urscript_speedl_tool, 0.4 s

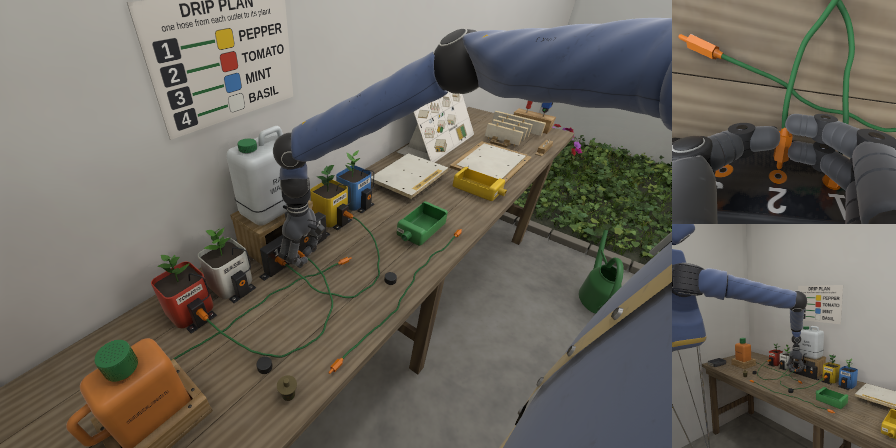R -111 770 822, 1 100 -1, -62 0 -79, 5, tips 0 -15 158, 15 11 160, -15 14 160. Base. Camera 1566, -1 61 79, 100 2 0

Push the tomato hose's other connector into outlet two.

speedl(in_tool([-0.011, -0.001, -0.001, -0.01, -0.03, -0.02]), a=5)
rq_move(255)
set_thumb([0.000, 0.000, 0.000])
set_index([0.000, 0.000, 0.000])
set_middle([0.000, 0.000, 0.000])
set_base([0.000, 0.000, 0.000])
